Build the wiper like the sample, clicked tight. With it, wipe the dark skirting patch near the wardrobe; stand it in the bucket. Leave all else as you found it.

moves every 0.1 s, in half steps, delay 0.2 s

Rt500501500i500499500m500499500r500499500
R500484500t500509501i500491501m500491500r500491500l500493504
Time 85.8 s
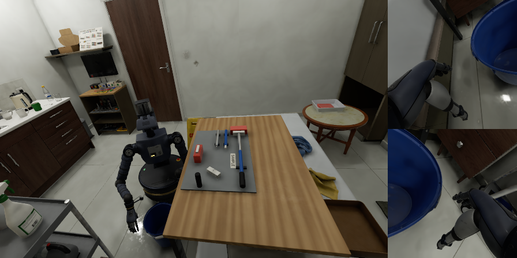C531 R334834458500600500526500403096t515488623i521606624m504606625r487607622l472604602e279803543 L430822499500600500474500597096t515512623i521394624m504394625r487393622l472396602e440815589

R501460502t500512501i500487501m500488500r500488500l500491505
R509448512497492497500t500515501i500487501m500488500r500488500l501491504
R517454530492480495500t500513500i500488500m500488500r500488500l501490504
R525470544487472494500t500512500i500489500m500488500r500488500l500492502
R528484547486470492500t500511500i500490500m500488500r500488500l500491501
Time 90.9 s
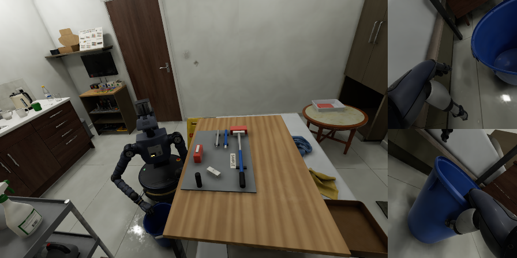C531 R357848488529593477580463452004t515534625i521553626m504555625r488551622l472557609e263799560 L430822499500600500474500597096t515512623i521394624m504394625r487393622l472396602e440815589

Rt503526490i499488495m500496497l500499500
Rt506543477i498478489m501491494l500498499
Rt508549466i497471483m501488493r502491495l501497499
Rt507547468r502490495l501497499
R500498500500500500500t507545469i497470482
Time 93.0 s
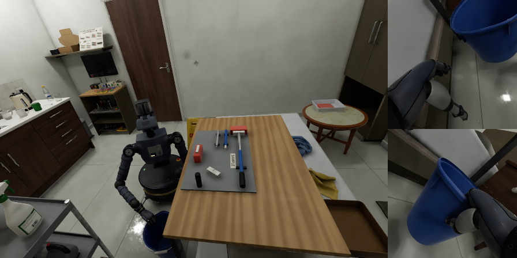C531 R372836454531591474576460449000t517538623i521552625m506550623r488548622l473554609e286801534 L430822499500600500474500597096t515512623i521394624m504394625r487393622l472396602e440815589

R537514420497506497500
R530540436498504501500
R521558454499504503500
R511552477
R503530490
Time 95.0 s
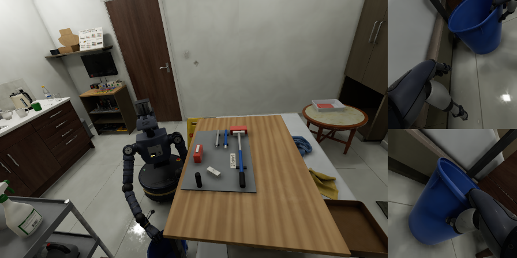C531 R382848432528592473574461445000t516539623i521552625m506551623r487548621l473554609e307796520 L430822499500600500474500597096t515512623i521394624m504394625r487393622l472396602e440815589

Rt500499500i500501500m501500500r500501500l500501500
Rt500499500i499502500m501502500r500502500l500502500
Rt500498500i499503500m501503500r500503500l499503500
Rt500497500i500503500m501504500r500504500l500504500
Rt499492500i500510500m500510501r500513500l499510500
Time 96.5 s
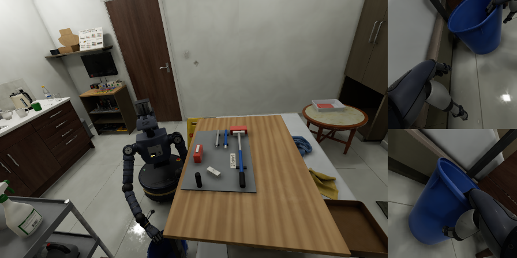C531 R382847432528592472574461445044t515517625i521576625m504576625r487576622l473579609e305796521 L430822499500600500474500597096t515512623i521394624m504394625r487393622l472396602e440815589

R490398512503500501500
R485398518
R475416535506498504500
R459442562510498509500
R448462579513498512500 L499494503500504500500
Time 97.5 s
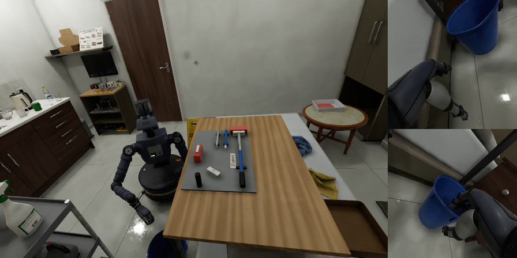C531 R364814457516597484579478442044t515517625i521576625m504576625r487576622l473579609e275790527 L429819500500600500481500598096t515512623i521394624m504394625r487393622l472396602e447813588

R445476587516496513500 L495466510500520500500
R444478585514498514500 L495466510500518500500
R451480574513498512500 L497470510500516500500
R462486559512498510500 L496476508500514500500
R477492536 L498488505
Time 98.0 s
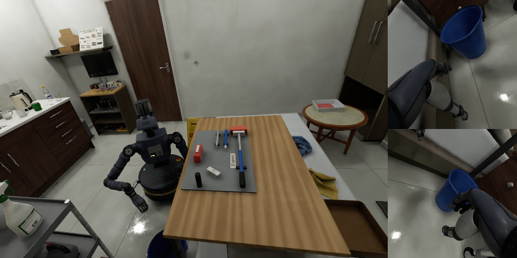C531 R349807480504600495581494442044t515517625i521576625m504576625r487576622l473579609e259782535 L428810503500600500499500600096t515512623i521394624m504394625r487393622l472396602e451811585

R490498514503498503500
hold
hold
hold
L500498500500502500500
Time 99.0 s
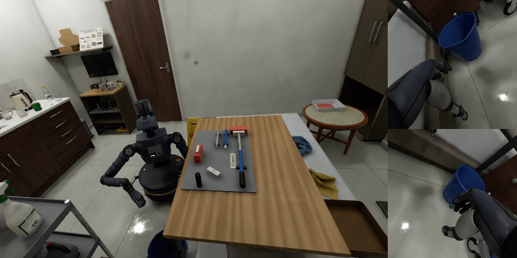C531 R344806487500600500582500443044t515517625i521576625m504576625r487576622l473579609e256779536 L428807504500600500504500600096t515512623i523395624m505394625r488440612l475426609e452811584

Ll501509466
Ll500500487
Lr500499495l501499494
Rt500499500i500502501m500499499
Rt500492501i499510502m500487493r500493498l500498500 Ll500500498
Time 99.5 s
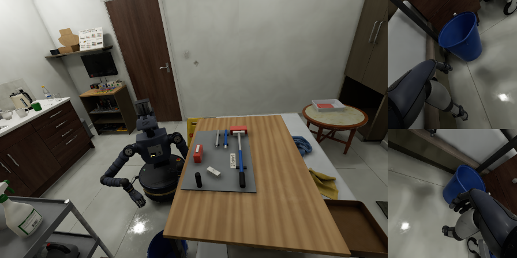C531 R344806487500600500582500443044t515517625i521576625m504576625r487576622l472579609e256779536 L428807504500600500504500600096t515512623i523394624m506394625r490461569l479462562e452811584

Rt499482501i496520501m501474478r501474484l503482496 Ll500500499
Rt500476499i495524498m502471459r502466464l506463479
Rt500480497i496517496m501483463r502476456l506465461
Rr501491468l501481460
Rm501498492r501498485l501498474
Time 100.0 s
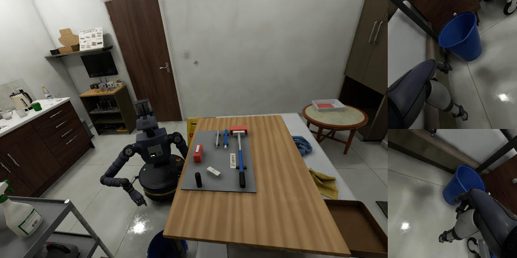C531 R344806487500600500582500443065t515493624i516602625m506544585r489541585l478541587e256779536 L428807504500600500504500600096t515512623i523394624m506394625r490460566l479461559e452811584

Rm500500495l500502491
Rt500499500r500500498l500501496
R500498500r500501496l501500498
R500494500m500500499 L500496500
R500488500r500500498e500488500 L500488500e501488497
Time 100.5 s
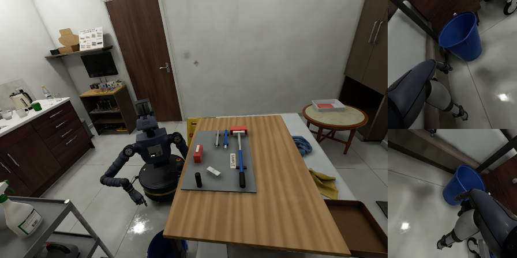C531 R344806487500600500582500443072t515488623i516605624m506544575r490540569l478539560e256779536 L428807504500600500504500600096t515512623i523394624m506394625r490460566l479461559e452811584

R500482500r500500499e498480501 L500480500e500480500
R500476500e499474503 L502476499e501474502
R500472500e501470502 L500472500e501470502
R500464500e500464500 L500464500e500462500
R500458500e500460500 L500458500e499458498
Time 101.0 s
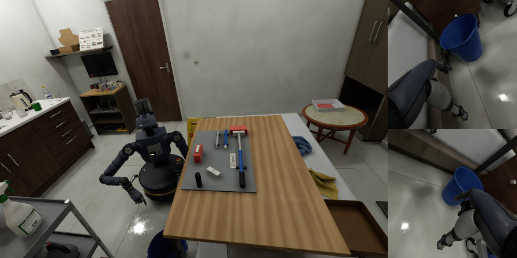C531 R344800487500600500582500443072t515488623i516605624m506543574r490540566l479539560e256774536 L428802504500600500504500600096t515512623i523394624m506394625r490460566l479461559e452805584

R500452500e499456498 L500452500e500456496
R501446502e500454496 L500446500e501456491
R501454502e499458498 L500452500e500458496
R500458500e500460500 L500458500e499460498
R500460500e500460500 L500462500e500460500
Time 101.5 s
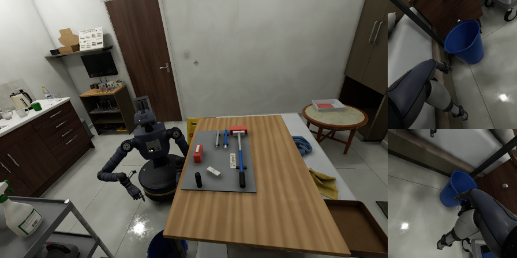C531 R344788487500600500582500443072t515488623i516605624m506543574r490540566l479539560e256762535 L428789504500600500504500600096t515512623i523394624m506394625r490460566l479461559e452794583

R500458500e500460500 L500460500e500460500
R500462500e501460502 L500462500e501460502
R500462500e500460500 L500460500e501460502
R500462500e500460500 L500462500e499460503
R500458500e500458500 L500458500e500458500
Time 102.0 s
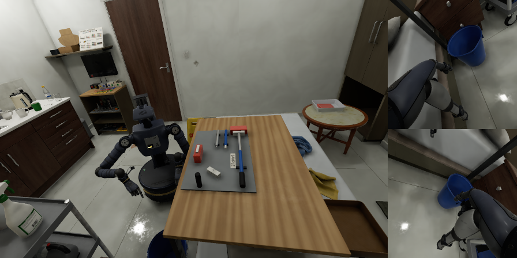C531 R344777487500600500582500443072t515488623i516605624m506543574r490540566l479539560e256751535 L428778504500600500504500600096t515512623i523394624m506394625r490460566l479461559e452783583

R500456500e500458500 L500456500e499458498
R500458500e500458500 L500458500e500458500
R500460500e500458500 L500460500e501458502
R500458500e500458500 L501458502e500458500
R500458500e500458500 L501458502e500458500
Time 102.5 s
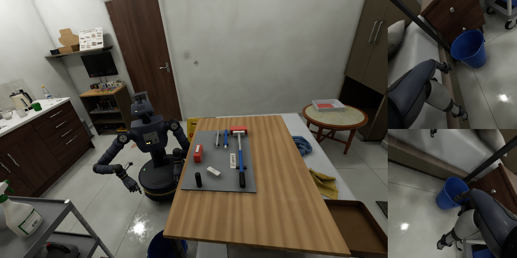C531 R344766487500600500582500443072t515488623i516605624m506543574r490540566l479539560e256740535 L428767504500600500504500600096t515512623i523394624m506394625r490460566l479461559e452772583

R500458500e500458500 L500458500e500458500
R500460500e500458500 L500460500e500458500
R500460500e500460500 L500460500e500460500
R500460500e500460500 L500460500e500460500
R500460500e500460500 L500460500e500460500
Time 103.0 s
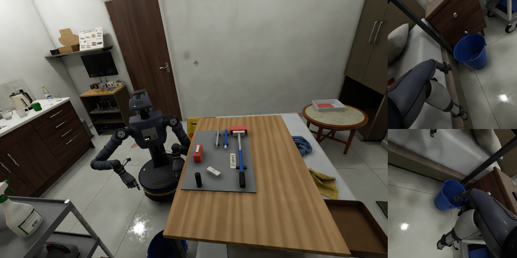C531 R344755487500600500582500443072t515488623i516605624m506543574r490540566l479539560e256729535 L428756504500600500504500600096t515512623i523394624m506394625r490460566l479461559e452761583

R500460500e500460500 L500460500e500460500
R500460500e500460500 L500460500e500460500
R500460500e501460502 L500460500e498460501
R500458500e500460500 L500458500e500458500
R500458500e500460500 L500460500e500458500
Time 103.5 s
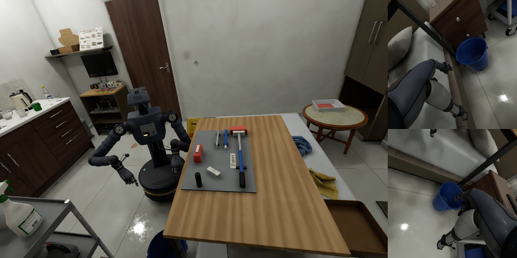C531 R344744487500600500582500443072t515488623i516605624m506543574r490540566l479539560e256718535 L428745504500600500504500600096t515512623i523394624m506394625r490460566l479461559e452750583

R500458500e500458500 L500458500e500458500
R501456502e500458500 L500456500e500458500
R501456502e500458500 L500456500e499458498
R500460500e500460500 L500460500e501460502
R500462500e500460500 L500462500e501460502
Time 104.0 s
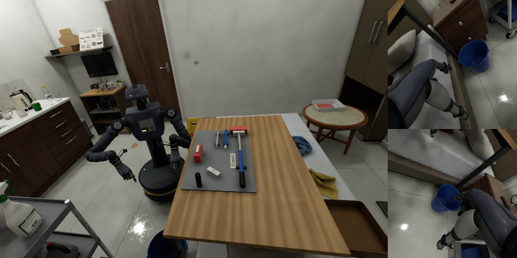C531 R344732487500600500582500443072t515488623i516605624m506543574r490540566l479539560e256707535 L428734504500600500504500600096t515512623i523394624m506394625r490460566l479461559e452738583

R500462500e500460500 L500462500e501460502
R500460500e500458500 L501460502e500460500
R500458500e500458500 L501458502e500460500
R500458500e500460500 L500458500e500460500
R500458500e500460500 L500458500e500458500
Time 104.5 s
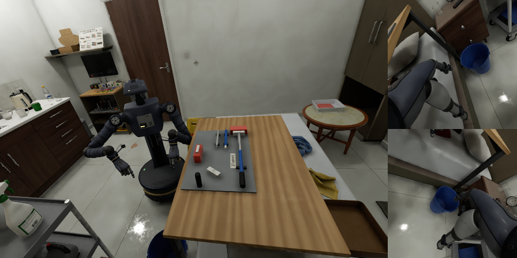C531 R344722487500600500582500443072t515488623i516605624m506543574r490540566l479539560e256696535 L428723504500600500504500600096t515512623i523394624m506394625r490460566l479461559e452728583

R500460500e500458500 L500458500e500458500
R500458500e500458500 L500458500e500458500
R500460500e501460502 L500462500e499460503
R500466500e499462503 L500468500e498460507
R500474500e500464504 L500474500e499464509
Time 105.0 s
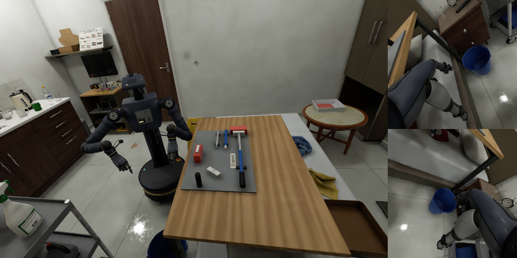C531 R344710487500600500582500443072t515488623i516605624m506543574r490540566l479539560e256685535 L428712504500600500504500600096t515512623i523394624m506394625r490460566l479461559e452716583

R500480500e499474503 L500480500e500474504
R500486500e500486500 L500486500e500484500
Re500494500 L500492500
hold
hold
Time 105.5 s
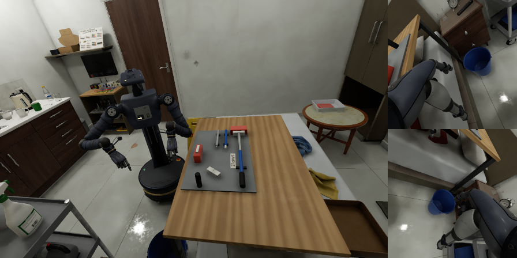C531 R344706487500600500582500443072t515488623i516605624m506543574r490540566l479539560e256679536 L428707504500600500504500600096t515512623i523394624m506394625r490460566l479461559e452710584

hold
R500496500
R500492500 L500494500
R500486500e500486500 L500484500e499486498
R501476502e501476502 L500476500e500474500
R501468502e501466502 L500468500e501466502
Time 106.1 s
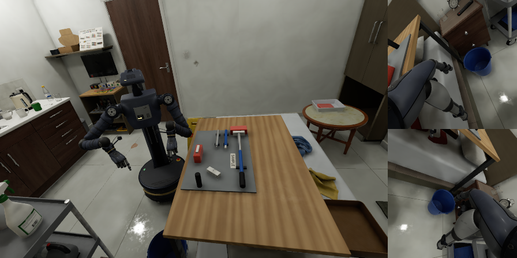C531 R344704487500600500582500443072t515488623i516605624m506543574r490540566l479539560e256678536 L428706504500600500504500600096t515512623i523394624m506394625r490460566l479461559e452710584

R501462502e500462500 L501462502e500462500
R500454500e499456498 L500454500e499458496
R500448500e500454496 L500448500e499456492
R500450500e501456497 L500450500e502456493
R500456500e500458500 L500456500e501458497
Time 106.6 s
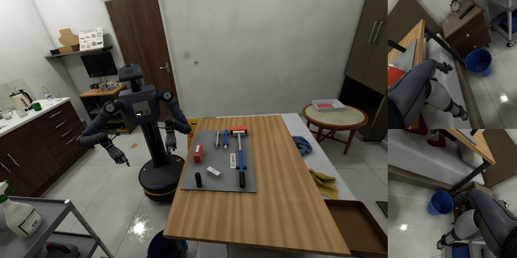C531 R344693487500600500582500443072t515488623i516605624m506543574r490540566l479539560e256667535 L428695504500600500504500600096t515512623i523394624m506394625r490460566l479461559e452699583

R500460500e500460500 L500460500e500458500
R500460500e500460500 L500460500e500458500
R500458500e500460500 L500458500e500458500
R500458500e500458500 L501458502e500458500
R500458500e500458500 L501458502e500458500
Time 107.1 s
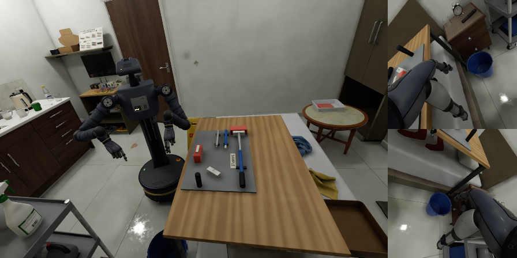C531 R344682487500600500582500443072t515488623i516605624m506543574r490540566l479539560e256656535 L428683504500600500504500600096t515512623i523394624m506394625r490460566l479461559e452688583

R500460500e500458500 L500460500e500460500
R500460500e500460500 L500460500e500460500
R500462500e500460500 L500462500e498460501
R500458500e500460500 L500458500e499458498
R500458500e500460500 L500458500e500458500
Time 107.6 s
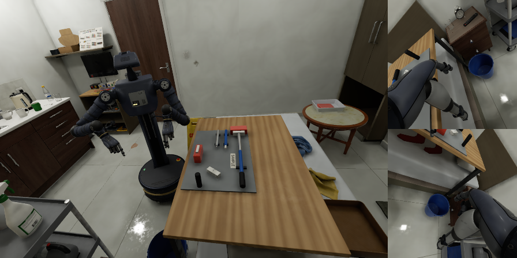C531 R344671487500600500582500443072t515488623i516605624m506543574r490540566l479539560e256645535 L428672504500600500504500600096t515512623i523394624m506394625r490460566l479461559e452677583

R501460502e500460500 L500460500e501458502
R501458502e500458500 L500458500e500458500
R500458500e500458500 L500458500e500458500
R500458500e500458500 L500458500e500458500
R500458500e500458500 L501458502e500458500
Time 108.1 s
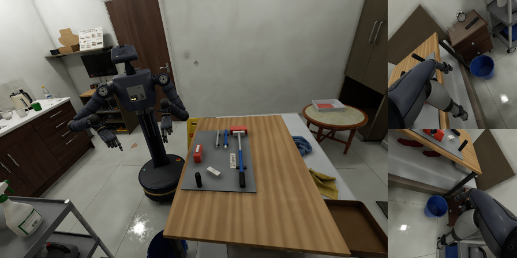C531 R344659487500600500582500443072t515488623i516605624m506543574r490540566l479539560e256634535 L428661504500600500504500600096t515512623i523394624m506394625r490460566l479461559e452666583

R500458500e500458500 L501458502e500458500
R500458500e500458500 L500458500e500458500
R500458500e500458500 L500458500e500458500
R500458500e500458500 L500458500e500458500
R500458500e500458500 L500460500e500458500
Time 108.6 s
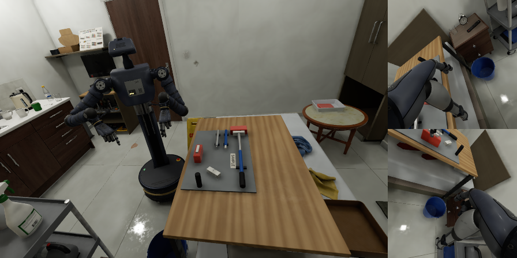C531 R344648487500600500582500443072t515488623i516605624m506543574r490540566l479539560e256623535 L428650504500600500504500600096t515512623i523394624m506394625r490460566l479461559e452654583

R500460500e500460500 L500460500e498460501
R500460500e500460500 L500460500e500460500
R500462500e501460502 L500460500e500460500
R500466500e499460503 L500466500e500460504
R501474502e500466504 L500474500e499464509
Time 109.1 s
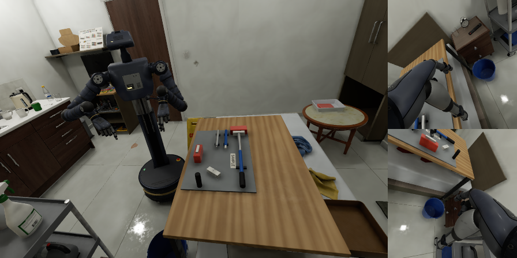C531 R344637487500600500582500443072t515488623i516605624m506543574r490540566l479539560e256612535 L428639504500600500504500600096t515512623i523394624m506394625r490460566l479461559e452643583

R501482502e500478504 L501482502e500476506
Re500490500
hold
R499498498
hold
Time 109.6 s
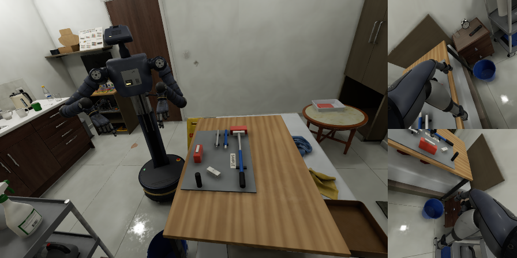C531 R344634487500600500582500443072t515488623i516605624m506543574r490540566l479539560e256607536 L428635504500600500504500600096t515512623i523394624m506394625r490460566l479461559e452638584

hold
L500498500
hold
R500498500
hold
hold
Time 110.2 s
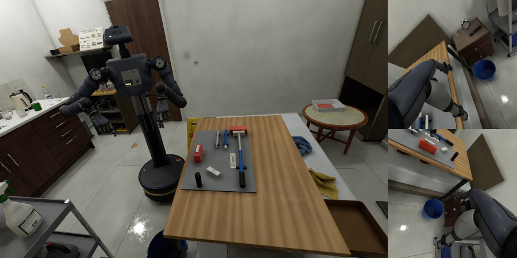C531 R344633487500600500582500443072t515488623i516605624m506543574r490540566l479539560e256607536 L428635504500600500504500600096t515512623i523394624m506394625r490460566l479461559e452638584

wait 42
B501500499
B508500495
B519500487
B531499479
L500504489 B542499472
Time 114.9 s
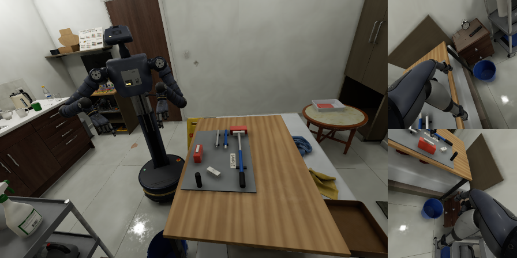C531 R343633485500600499581500442072t515488623i516605624m506543574r490540566l479539560e256607534 L427634501500600499505501600096t515512623i523394624m506394625r490460566l479461559e453638579

B551498467
R498502494 B558498462
B563498458
B566497457
B566497455
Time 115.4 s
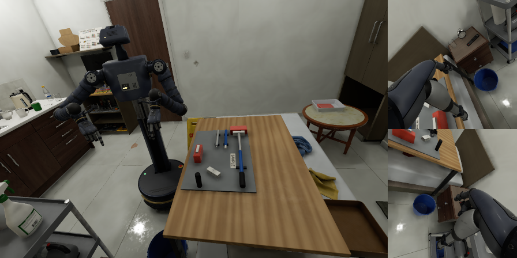C531 R333633460500600500573500432072t515488623i516605624m506543574r490540566l479539560e253606521 L418635465500600500518500598096t515512623i523394624m506394625r490460566l479461559e454638541

B564497457
B561498461
B555498464
B547498469
B536499475
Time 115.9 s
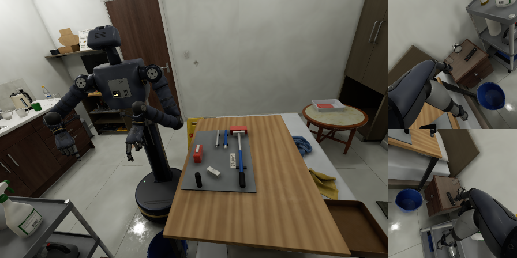C531 R316634433500600500561500421072t515488623i516605624m506543574r490540566l479539560e247606507 L401635425500600500533500594096t515512623i523394624m506394625r490460566l479461559e448638495

B525499485
R503498508 B514499492
R505496507 B504500499
B500500507
B499500516
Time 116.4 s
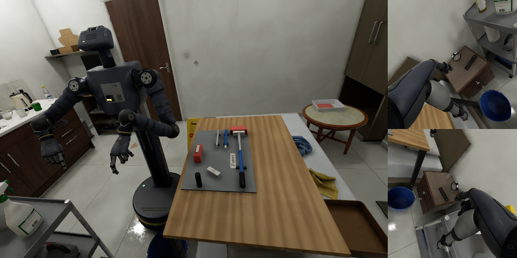C531 R310634424500600500557500418072t515488623i516605624m506543574r490540566l479539560e244607501 L394635412500600500538500592096t515512623i523394624m506394625r490460566l479461559e445638479

B500500524
R500502496 L503502497 B501500533
B501500541
B501500549
B501500556
